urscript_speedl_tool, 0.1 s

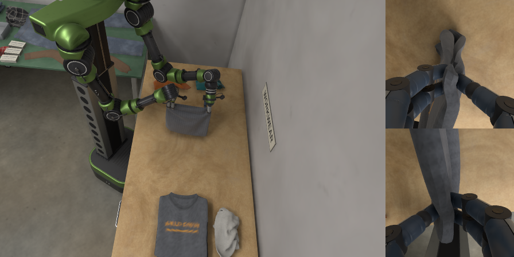R 11 1337 1080, 0 100 7, -20 7 -98, 4, tips 0 -16 145, 12 4 146, -12 5 148. L 225 1337 1070, 0 100 7, 7 7 -100, 3, tips 0 13 144, 12 -9 146, -12 -7 146. Base. Camera 2432, 8 82 57, 99 -10 0

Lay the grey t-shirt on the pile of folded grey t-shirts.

speedl(in_tool([-0.001, -0.008, 0.000, 0.00, 0.00, 0.00]), a=5) # right
rq_move(255) # right
set_thumb([0.000, 0.000, 0.000]) # right
set_index([0.000, 0.000, 0.000]) # right
set_middle([0.000, 0.000, 0.000]) # right
speedl(in_tool([0.002, -0.010, 0.000, 0.00, 0.00, 0.00]), a=5) # left
rq_move(255) # left
set_thumb([0.000, 0.000, 0.000]) # left
set_index([0.000, 0.000, 0.000]) # left
set_middle([0.000, 0.000, 0.000]) # left
set_base([0.013, -0.024, 0.00])
